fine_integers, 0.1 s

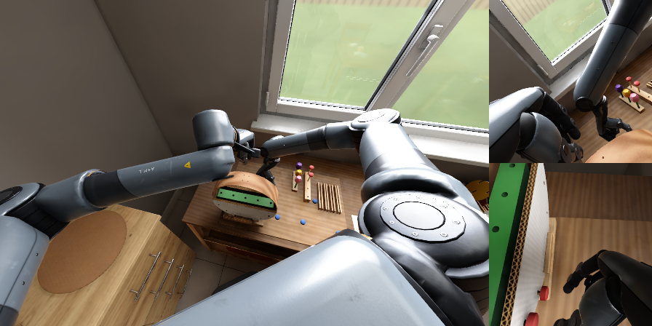R 460 -291 130, -68 -4 -73, 64 45 -62, 22, tips 17 20 124, 26 72 125, 6 44 75, -13 40 67. L 440 -164 422, -2 -8 -100, -73 68 -4, 6, tips 17 -35 124, 24 -57 124, 6 -58 124, -13 -40 67. Base. Head -22 51. Camera 120 -29 821, 59 -24 -77, -38 -93 0
45954,-29108,12954,-12828,-21066,5517,2161,1669,1985,12367,2579,7181,12463,560,4411,7460,-1310,4020,6651,44040,-16440,42222,12330,-28326,984,589,1693,-3493,12404,2440,-5704,12433,560,-5760,12430,-1307,-3986,6669,0,0,0,-3863,8854

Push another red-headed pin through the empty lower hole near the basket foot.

46053,-29662,13703,-12798,-21260,5378,2127,1640,1997,12374,2622,7183,12462,560,4373,7396,-1334,4073,6620,44242,-16505,43635,12375,-28181,1178,525,1686,-3501,12408,2415,-5811,12438,560,-5771,12432,-1313,-3986,6680,-15,0,4,-3850,8856
